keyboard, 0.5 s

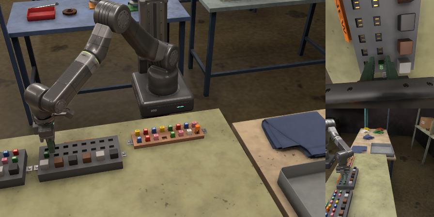R -405 891 960, 0 100 0, 22 0 -98, 21. Base. Camera 971, 0 60 80, 100 0 0

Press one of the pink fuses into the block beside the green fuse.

> d107 r1 w32
